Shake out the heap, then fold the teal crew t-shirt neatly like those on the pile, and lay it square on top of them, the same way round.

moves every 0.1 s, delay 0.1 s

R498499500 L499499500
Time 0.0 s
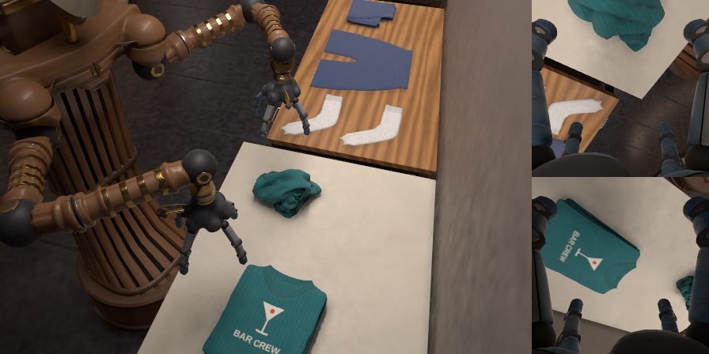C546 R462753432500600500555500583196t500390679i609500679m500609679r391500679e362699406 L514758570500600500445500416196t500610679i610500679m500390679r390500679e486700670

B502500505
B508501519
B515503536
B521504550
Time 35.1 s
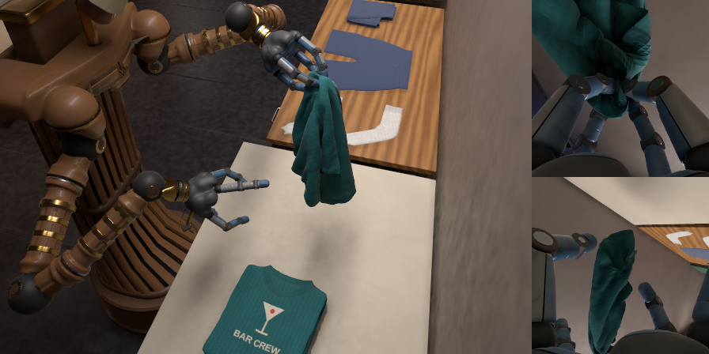C546 R484750466584549525495462592090t500445679i646500657m500554679r354500657e347763399 L535671502575534443546534582012t500511678i515498677m502479678r484499678e505695632

R508497501t500505500m500495500 L503499500
R515496502t500506500 L507499499
R520494502t500505500m500495500 L510499499
R523493503t500505500m500495500 L512499499
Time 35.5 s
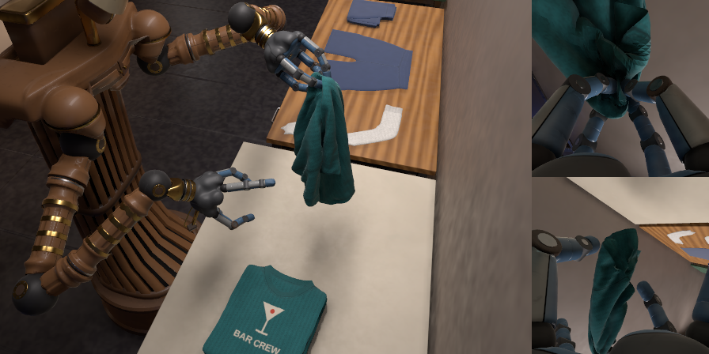C546 R489749466583549525494462592080t500451679i646500657m500550679r354500657e351762398 L538671501575534443546534582012t500511678i515498677m502479678r484499678e505695631

R523492505499500499500t500501500m500499500 L512499498
R522491506497501497500t500506498i497500502m500492498r503500502 L511499497
R520491508495503495500t500502500i499500500m500498500r501500500 L511499498
R519491510494504494500t500504499i499500501m500494499r501500501 L512498498
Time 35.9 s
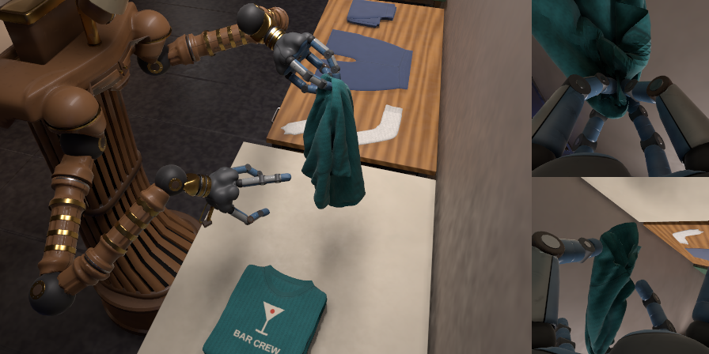C546 R500746467585548523494465594070t500456678i645500659m500545678r355500659e364758396 L544671499575535443546534582012t500511678i515498677m502479678r484499678e505696630

R520491511492505493500t500508498i496500504m500489497r504500504 L513498498
R520491512491505492500t500499501i501500499m500501501r499500499 L512499498
R519491514491505492500t500497501 L513499498e500500498
R519491516491505492500m500507502r497500497 L512498498e500500497
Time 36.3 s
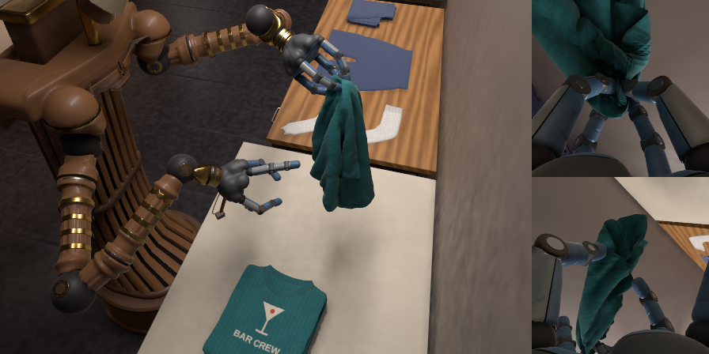C546 R509742471590541512498477597061t500459678i643500660m500540678r357500660e377757396 L550671498575535443546534582012t500511678i515498677m502479678r484499678e506698628

R519490517492505491500 L512498498
R518489518492505491500 L512499497
R517490519491505492500e539495511 L512499497
R516491520491505493500 L511498499
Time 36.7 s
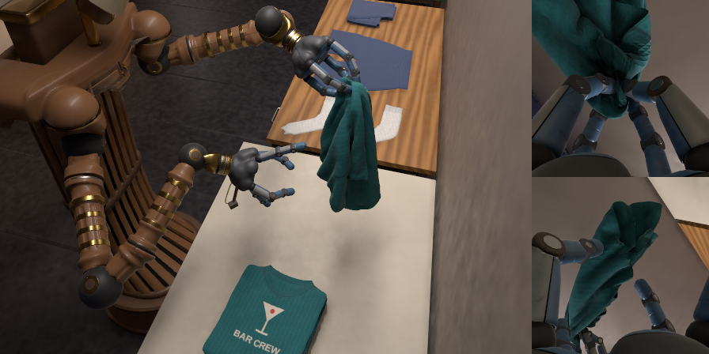C546 R518737478595530501503490599070t500456679i646500657m500545679r354500657e393758400 L556671496575535443546534582012t500511678i515498677m502479678r484499678e506697627

R514491519493505493500 L510498500
R509493515495503495500 L507499500
R505494510496502496500 L504499500
R502496505 L500498500
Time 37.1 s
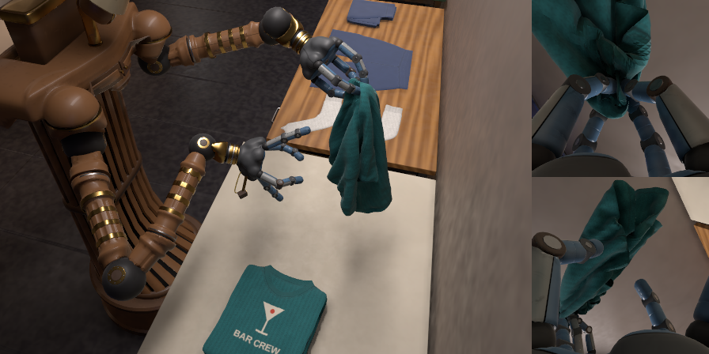C546 R524734484597522493508499600070t500456679i646500657m500545679r354500657e408755404 L561671495575535443546534582012t500511678i515498677m502479678r484499678e506698625

hold
hold
hold
R499499502
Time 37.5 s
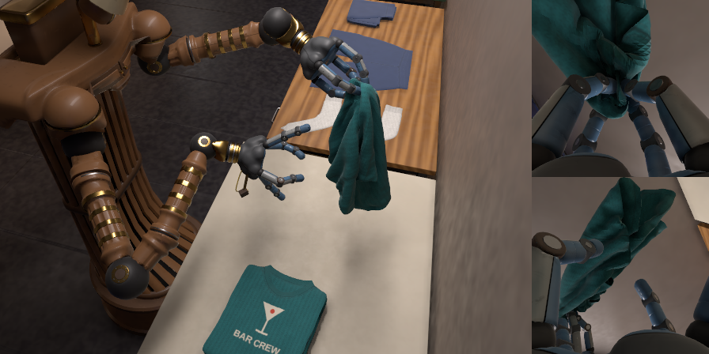C546 R525733485598520492508500600070t500456679i646500657m500545679r354500657e410755405 L561671494575534443546534582012t500511678i515498677m502479678r484499678e506698625

hold
hold
hold
hold
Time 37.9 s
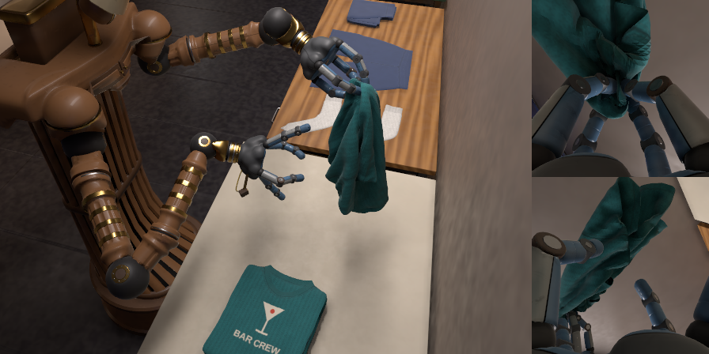C546 R525733485598520492508500600070t500456679i646500657m500545679r354500657e410755405 L561671494575534443546534582012t500511678i515498677m502479678r484499678e506698625

hold
hold
hold
hold
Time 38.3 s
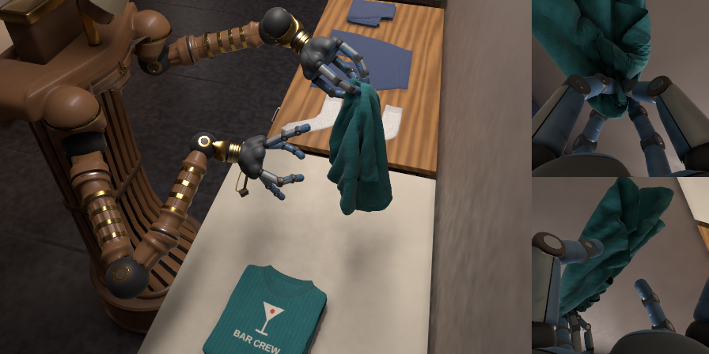C546 R525733485598520492508500600070t500456679i646500657m500545679r354500657e410755405 L561671494575534443546534582012t500511678i515498677m502479678r484499678e506698625

hold
hold
hold
hold
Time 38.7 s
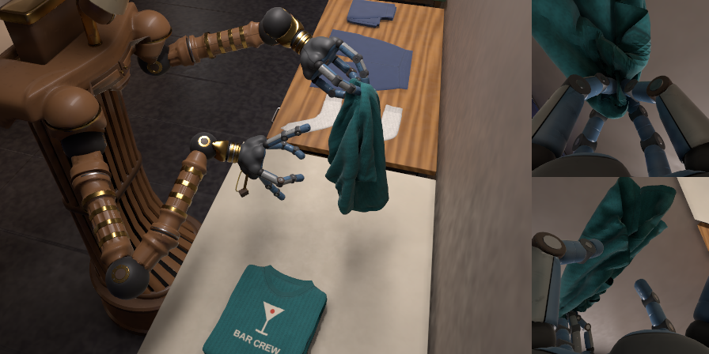C546 R525733485598520492508500600070t500456679i646500657m500545679r354500657e410755405 L561671494575534443546534582012t500511678i515498677m502479678r484499678e506698625

hold
hold
hold
hold
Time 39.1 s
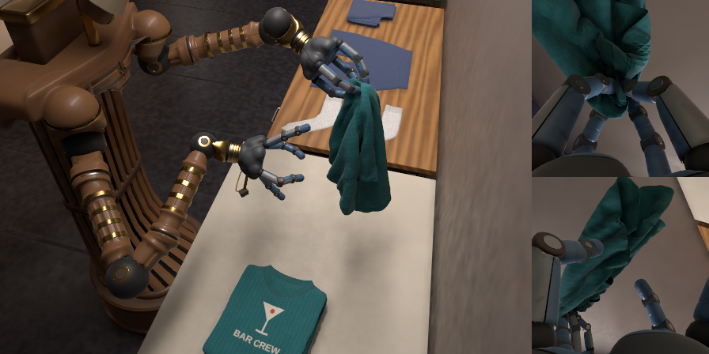C546 R525733485598520492508500600070t500456679i646500657m500545679r354500657e410755405 L561671494575534443546534582012t500511678i515498677m502479678r484499678e506698625

hold
hold
hold
hold
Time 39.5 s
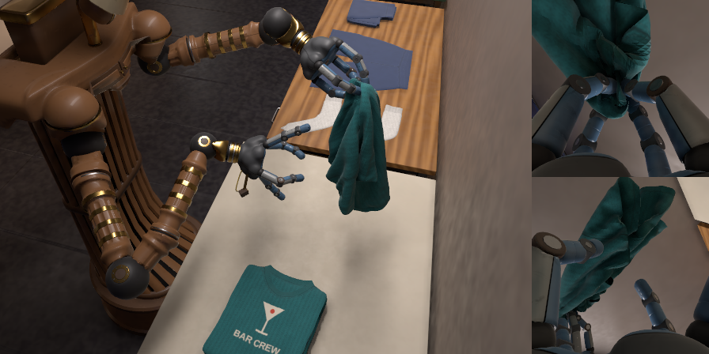C546 R525733485598520492508500600070t500456679i646500657m500545679r354500657e410755405 L561671494575534443546534582012t500511678i515498677m502479678r484499678e506698625

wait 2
R500501501498500499500
R501504501496499498500
R503507500493499497500
R504508499491498496500
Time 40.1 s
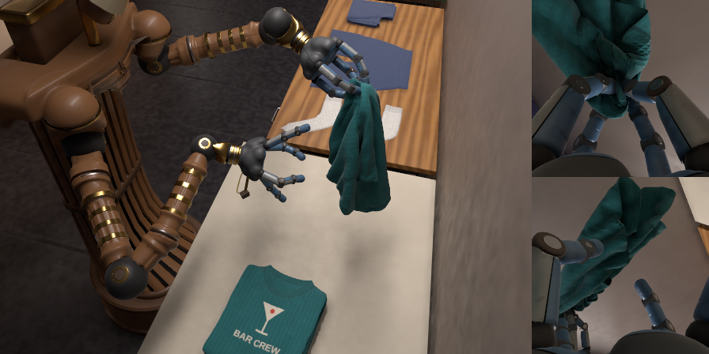C546 R525735485598518492508505600070t500456679i646500657m500545679r354500657e409756405 L561671494575534443546534582012t500511678i515498677m502479678r484499678e506698625

R506509499490498495500
R508509498489498494500
R510508498488497494500
R511507498488497494500
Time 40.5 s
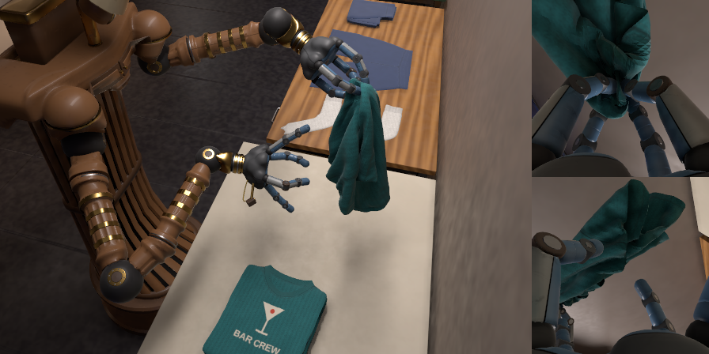C546 R529739484599509492506521598070t500456679i646500657m500545679r354500657e406758404 L561671494575534443546534582012t500511678i515498677m502479678r484499678e506698625

R512505498488498494500
R512504498489498495500e498496497
R513503497490498495500
R514500497492498496500
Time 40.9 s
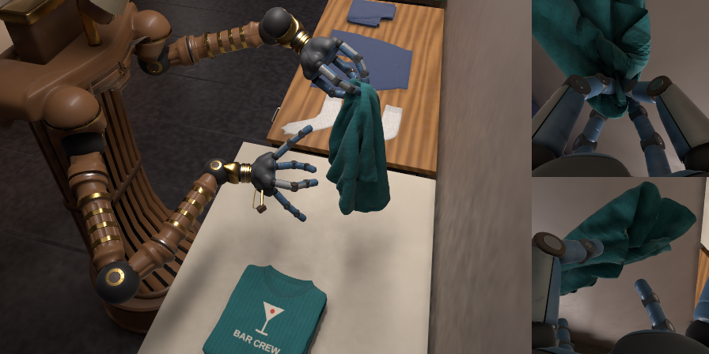C546 R535741482600499495505537593070t500456679i646500657m500545679r354500657e404757403 L561671494575534443546534582012t500511678i515498677m502479678r484499678e506698625

R516499499496499498500
R519498500
R520498501
R518498502
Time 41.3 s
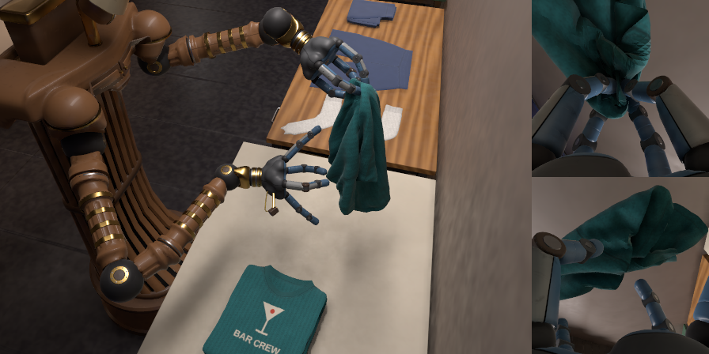C546 R544741481600496497505542591070t500456679i646500657m500545679r354500657e406756404 L561671494575534443546534582012t500511678i515498677m502479678r484499678e506698625

R514498502
R509498502
R503498501
hold
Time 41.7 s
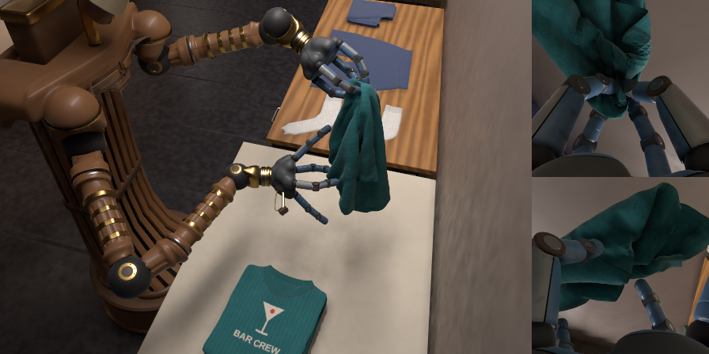C546 R549741481600496497505542591070t500456679i646500657m500545679r354500657e411755406 L561671494575534443546534582012t500511678i515498677m502479678r484499678e506698625

R499499501
hold
Rt500503500m500497500
Rt500505500m500495500
hold
Rt500505500m500495500
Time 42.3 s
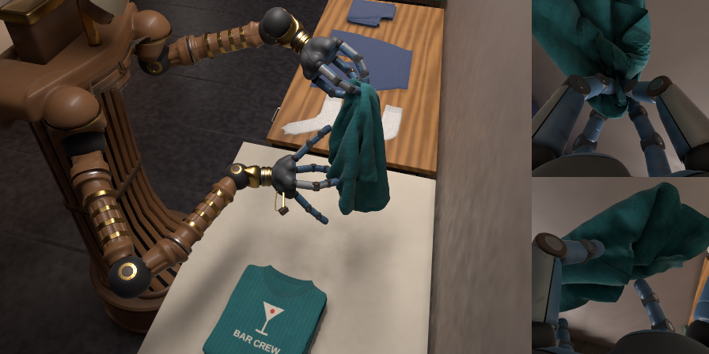C546 R550741481600496497505542591065t500458679i646500657m500543679r354500657e411755406 L561671494575534443546534582012t500511678i515498677m502479678r484499678e506698625

Rt500505500m500495500
Rt500505500m500495500
R499499501t500505500m500495500
Rt500505500m500495500
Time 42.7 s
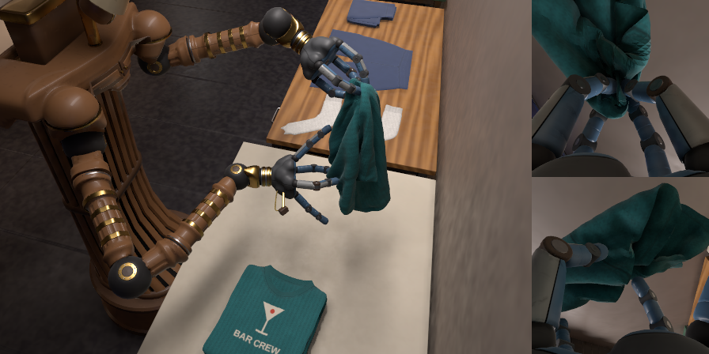C546 R549741481600496497505542591053t500464679i646500657m500537679r354500657e411755406 L561671494575534443546534582012t500511678i515498677m502479678r484499678e506698625

Rt500505500m500495500
Rt500505500m500495500
Rt500505500m500495500
Rt500505500m500495500
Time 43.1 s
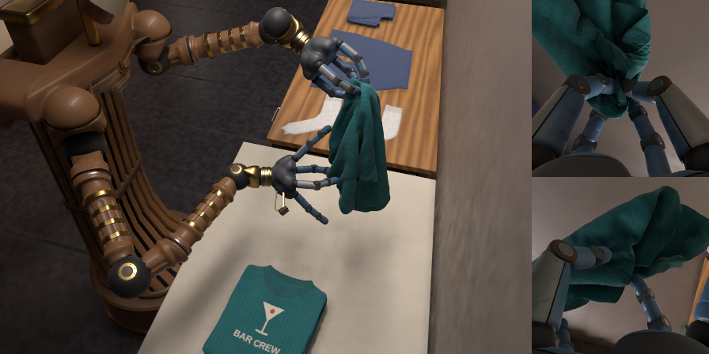C546 R549741481600496497505542591042t500470679i646500657m500532679r354500657e411755406 L561671494575534443546534582012t500511678i515498677m502479678r484499678e506698625

Rt500505500m500495500
Rt500505500m500495500
Rt500505500m500495500
Rt500505500m500494500
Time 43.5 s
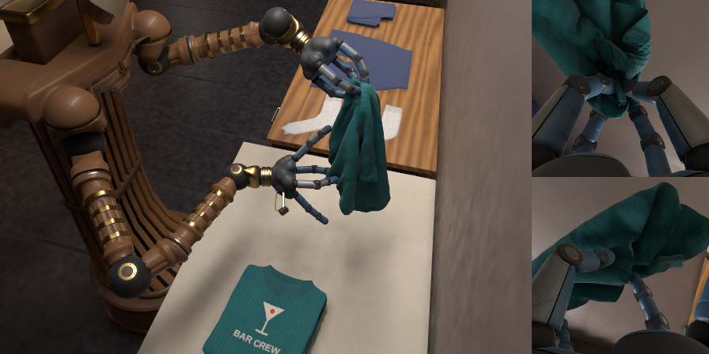C546 R549741481600496497505542591030t500476679i646500657m500526679r354500657e411755406 L561671494575534443546534582012t500511678i515498677m502479678r484499678e506698625

Rt500505500m500494500
Rt500505500m500494500
Rt500505500m500494500
Rt500505500m500494500
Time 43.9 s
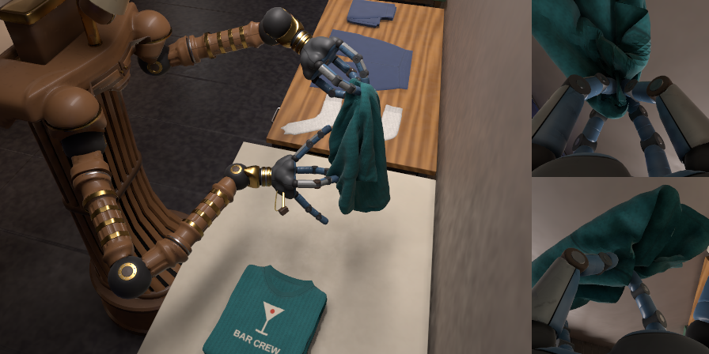C546 R549741481600496497505542591018t500482679i646500657m500520679r354500657e411755406 L561671494575534443546534582012t500511678i515498677m502479678r484499678e506698625

Rt500505500m500494499
Rt500505500m500493499
Rt500505500m500494500
Rt500505500m500495500
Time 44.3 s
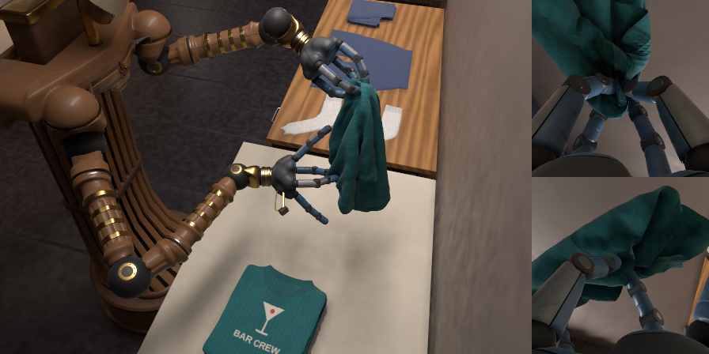C546 R549741481600496497505542591005t500488679i646500657m500513679r354500657e411755406 L561671494575534443546534582012t500511678i515497677m502479678r484499678e506698625

Rt500506499m500494500
Rt500507500m500492501
Rt500508500m500491500
Rt500509495i499500501m500486493r501500501
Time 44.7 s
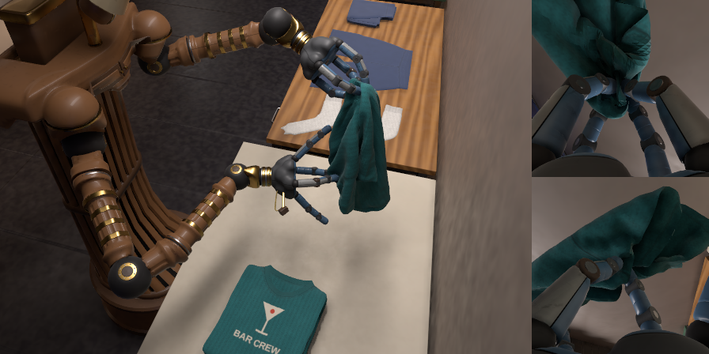C546 R549741481600496497505542591000t500491681i646500657m500511682r354500657e411755406 L561671494575534443546534582012t500511678i515497677m502479678r484499678e506698625

Rt500521487i497500503m500468482r505500504
Rt500530480i494500505m500453469r508500506
Rt500532479i492500506m500451466r508500506
Ri492500506r508500506
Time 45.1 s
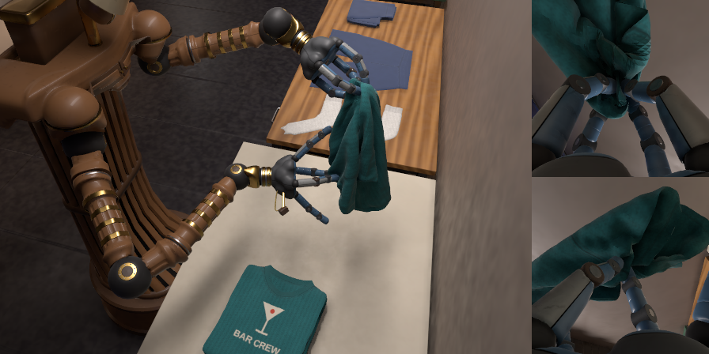C546 R549741481600496497505542591000t500492682i643500660m500509683r358500661e411755406 L561671494575534443546534582012t500511678i515497677m502479678r484499678e506698625

Ri492500506m500453466r508500506
Rt500534477i492500505r508500505
Ri492500505r508500505
Ri492500505r508500505
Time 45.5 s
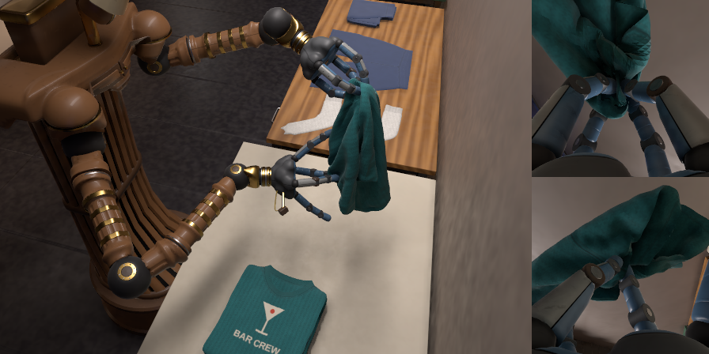C546 R549740481600497496505542591000t500491683i634500667m501507683r368500667e411755406 L561671494575534443546534582012t500511678i515497677m502479678r484499678e506698625

Ri493500504r507500504
Ri493500504r507500504
Ri494500504r507500504
Ri495500503r506500503
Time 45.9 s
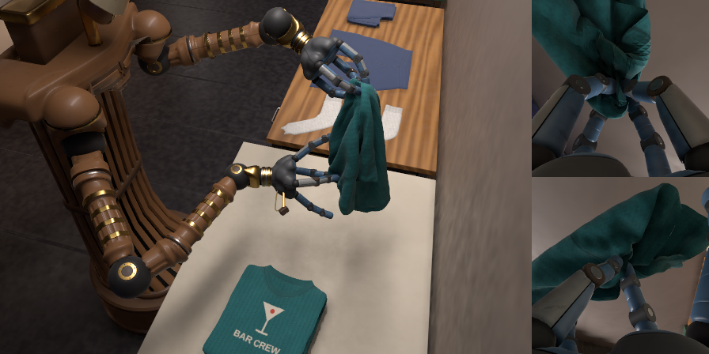C546 R550741481600497497505542591000t500491682i625500672m503507682r376500672e411755406 L561671494575534443546534582012t500511678i515497677m502479678r484499678e506698625

Ri494500503r506500503
Ri494500503
hold
hold
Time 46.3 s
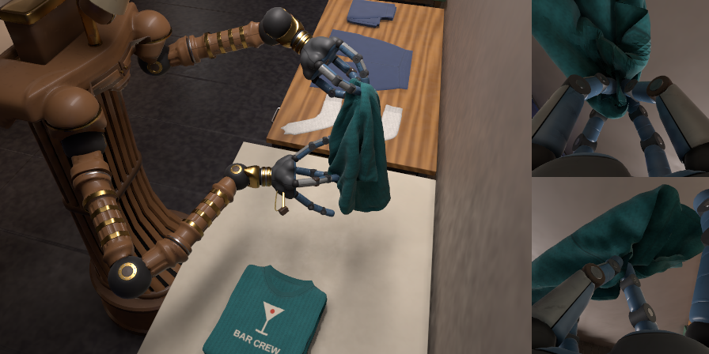C546 R550741481600497497505542591000t500492682i618500675m503507682r383500676e411755406 L561671494575534443546534582012t500511678i515497677m502479678r484499678e506698625

Rr501500501
hold
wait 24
R496495499
R493490495
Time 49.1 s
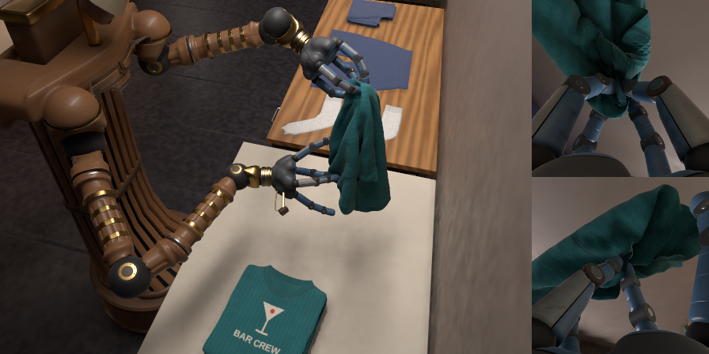C546 R549741481600496497505542591000t500492682i616500677m503507682r384500677e411755406 L561671494575534443546534582012t500511678i515497677m502479678r484499678e506698625

R489484490
R485479488e487481489
R484474486
R484471485
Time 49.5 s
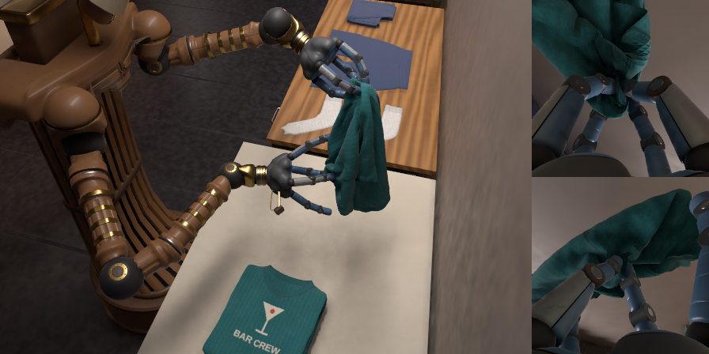C546 R545734477600496496505542591000t500491682i616500677m504507682r384500677e406750402 L561671494575534443546534582012t500511678i515497677m502479678r484499678e506698625

R486471485
R487470487
R489470487501500501500
R490469487504501501500
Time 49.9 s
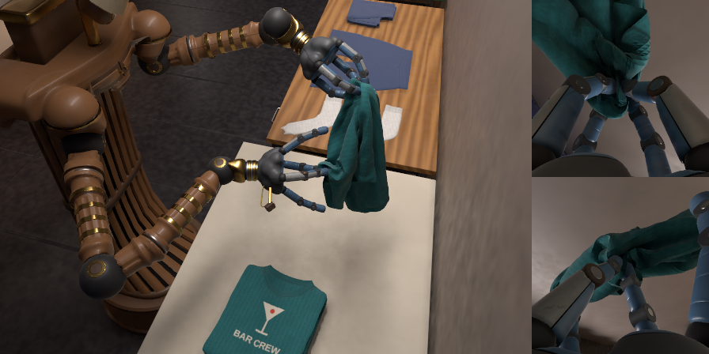C546 R539722470600496496505542591000t500491682i616500677m504507682r384500677e398739397 L561671494575534443546534582012t500511678i515497677m502479678r484499678e506698625

R491468488506502502500e491473494
R492467488506502502500m496455467e494470497
R492467489506502503500
R492467489507503503500
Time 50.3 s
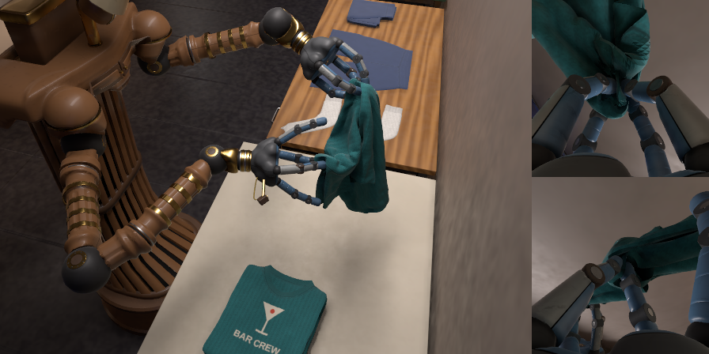C546 R535708463600500494506535593000t500492682i616500677m504507682r384500677e393727394 L561671494575534443546534582012t500511678i515497677m502479678r484499678e506698625

R492466489507503502500
R493466490507502502500
R495467491507502503500
R496469493506502502500
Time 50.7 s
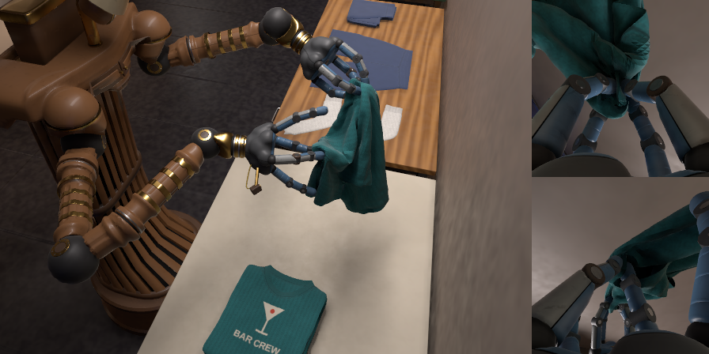C546 R532694458599505490508525597000t500492682i616500677m504507682r384500677e390715394 L561671494575534443546534582012t500511678i515497677m502479678r484499678e506698625

R497476496504502501500e499481502
R497484497503502501500
R498492499
R499497501
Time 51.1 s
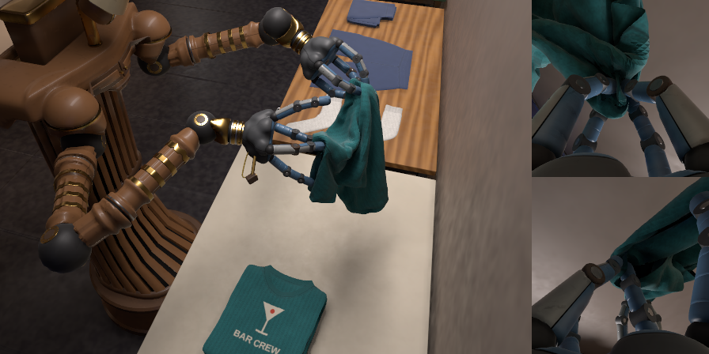C546 R531684455599509488510518598000t500492682i616500677m504507682r384500677e388706394 L561671494575534443546534582012t500511678i515497677m502479678r484499678e506698625

hold
hold
hold
hold
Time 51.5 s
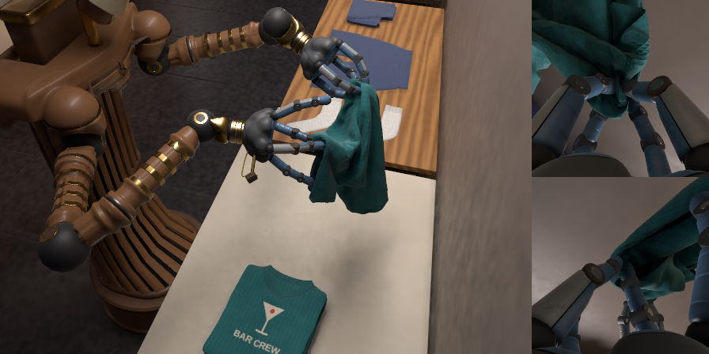C546 R531683454599509488510517598000t500492682i616500677m504507682r384500677e388705395 L561671494575534443546534582012t500511678i515497677m502479678r484499678e506698625

hold
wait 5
R500494503 L498501503
R501489506501500500500 L498503505
R502483510502500501500 L497506508
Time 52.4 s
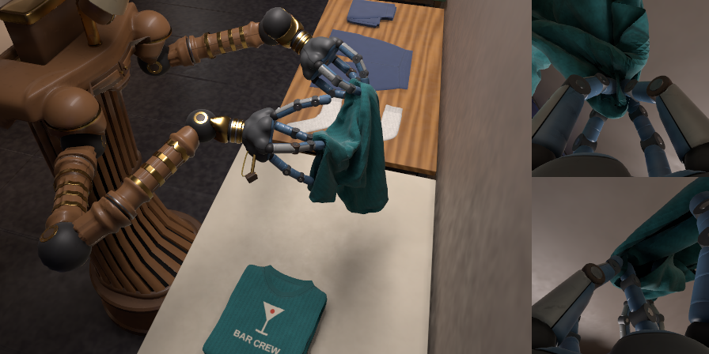C546 R531683455599508488511517598000t500492682i616500677m504507682r384500677e389705395 L561671494575534443546534582012t500511678i515497677m502479678r484499678e506699625

R503477513503500501500 L496509511
R504473514503500501500 L495512512
R504472514504501501500 L494513512
R504471515504501501500e515477511 L495513512e501508512
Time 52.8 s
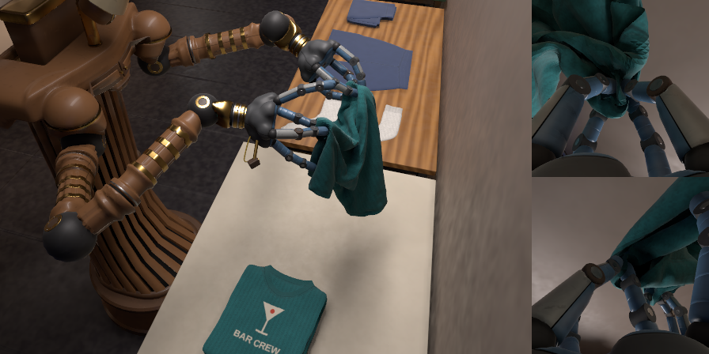C546 R533674459599511488510514599000t500492682i616500677m504507682r384500677e393698397 L560676498575534443546534582012t500511678i515497677m502479678r484499678e507702629

R504470514503501501500 L495513511
R504470515503500501500 L494513511
R505471514504500501500 L495513512
R505471514504501501500 L496512512
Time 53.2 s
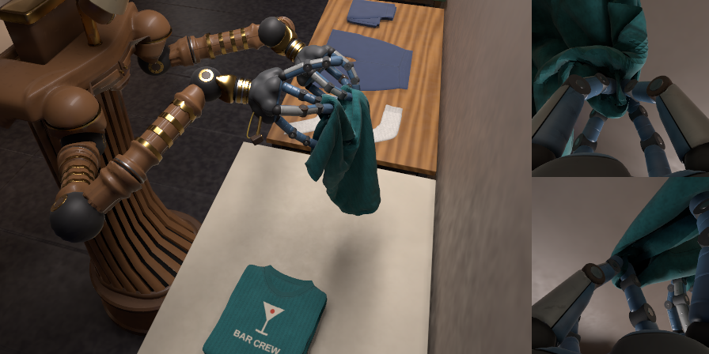C546 R535661465598513488511508599000t500492682i616500677m504507682r384500677e399687402 L558682503575534443546534582012t500511678i515497677m502479678r484499678e507706635

R504471514503501501500 L496513512
R503472514503500501500e519490513 L495512511
R503475513503500501500e524500511 L495510510
R502482509e520501509 L496507507
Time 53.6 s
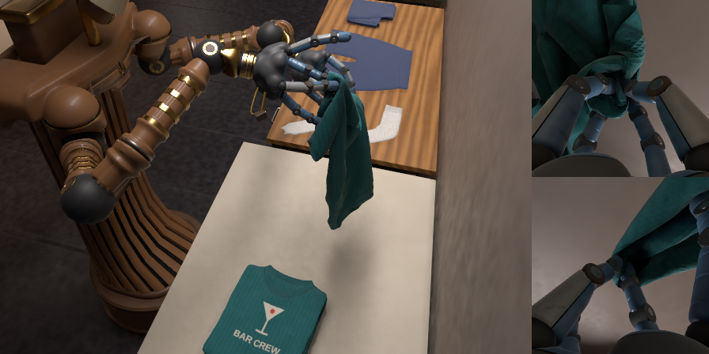C546 R538649471598516488511503599000t500492682i616500677m504507682r384500677e406680408 L556688507575534443546534582012t500511678i515497677m502479678r484499678e506711640

R502488506501501500500 L498505505
R499493503
R498497501501500499500
hold
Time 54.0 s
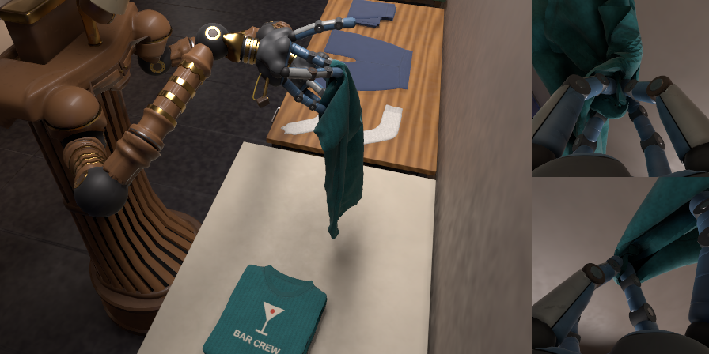C546 R539644473598518488512501599000t500492682i616500677m504507682r384500677e411679411 L556691509575534443546534582012t500511678i515497677m502479678r484499678e506713642

L498499500
hold
hold
hold
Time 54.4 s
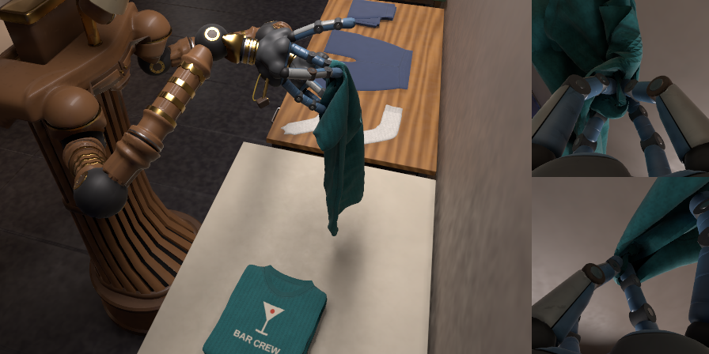C546 R539644473598517488512500599000t500492682i616500677m504507682r384500677e411679411 L555691509575534443546534582012t500511678i515497677m502479678r484499678e506713642

hold
hold
Lt500477484i467503476m498532478r534501475
Lt500493492i484503487m498517487r518501486
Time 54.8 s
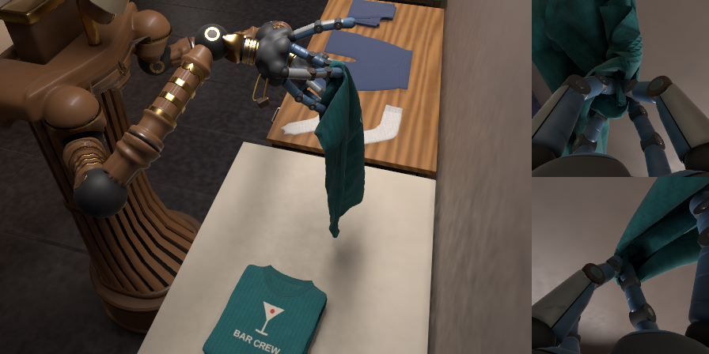C546 R539644473598517488512500599000t500492682i616500677m504507682r384500677e411679411 L555691509575534443546534582012t500511678i515497677m502479678r484499678e506713642

Lt500520500i514503499m498490498r488501498
Lt500532501i531502501m499473501r470501500
Lt500538502i537501503m499469503r465499502
Lt500531500i535500502m500474503r469499502
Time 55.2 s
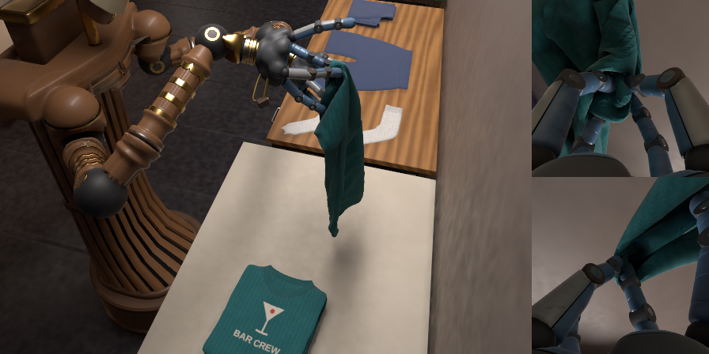C546 R539644473598517488512500599000t500492682i616500677m504507682r384500677e411679411 L555691509575534443546534582036t500527677i524500676m500472676r475501676e506713642

Lt500512500i514500501m500489501r487500501
Lt500501500i502500500m500498500r498500500
Lt500495501m500502500
Li496500500
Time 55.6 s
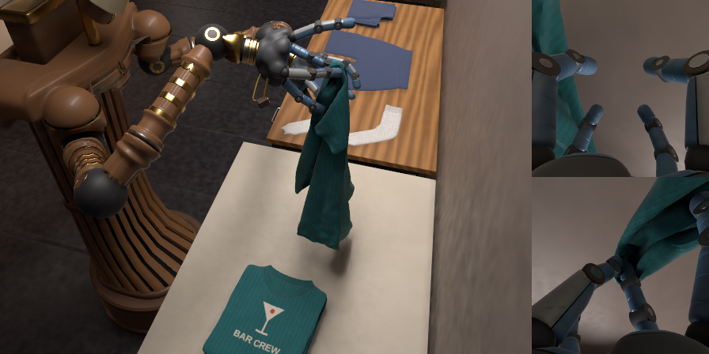C546 R539644473598517488512500599000t500492682i616500677m504507682r384500677e411679411 L555691509575534443546534582086t500553678i553500678m500448679r448500679e506713642

hold
hold
L499500501
hold
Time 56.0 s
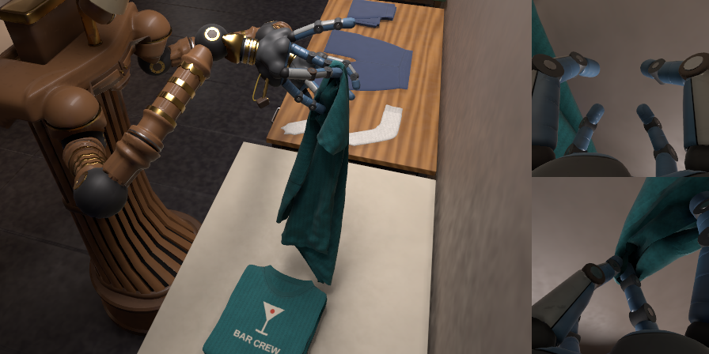C546 R539644473598517488512500599000t500492682i616500677m504507682r384500677e411679411 L555691509575534443546534582080t500550679i550500678m500450679r450500679e506713642

hold
hold
hold
hold
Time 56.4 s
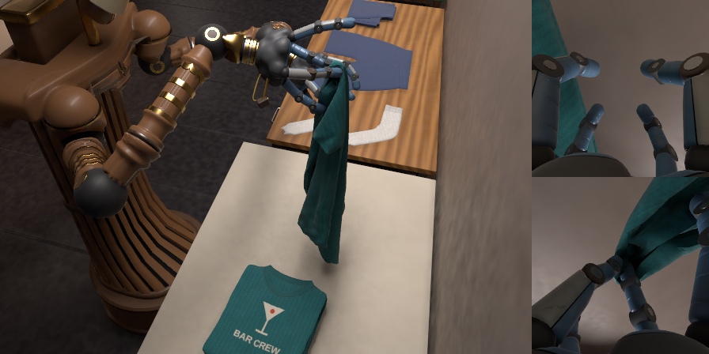C546 R539644473598517488512500599000t500492682i616500677m504507682r384500677e411679411 L555691509575534443546534582080t500550679i549500678m500450679r450500679e506713642

hold
hold
hold
hold
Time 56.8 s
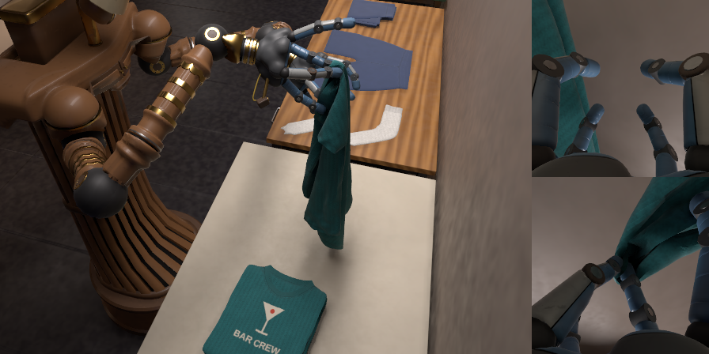C546 R539644473598517488512500599000t500492682i616500677m504507682r384500677e411679411 L555691509575534443546534582080t500550679i549500678m500450679r450500679e506713642

hold
hold
hold
R499497503 L495500505t500503500i503500500m500497500r497500500
